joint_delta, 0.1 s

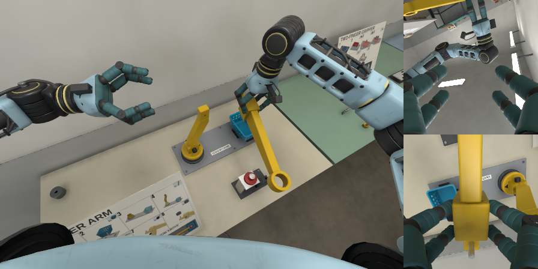R joints 74 36 -69 93 78 -98 -53, 514 -135 351, 5 6 -100, -29 96 5, 36, tips 18 -26 130, 19 26 130, -19 26 130, -19 -25 130. L joints 70 91 -82 127 4 45 -37, 393 141 503, 18 -98 0, 91 17 38, 58, tips 19 37 130, 19 -37 131, -19 -37 131, -19 37 131. Torso joints 927. Base. Head 3 57. Camera 124 4 764, 54 3 -84, 5 -100 0

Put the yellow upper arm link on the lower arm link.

R556415499443527463280485t500521493i500467486m500467486r500531486 L500501500501500500499501t500500500i500499500m500499500r500501500 B500500500
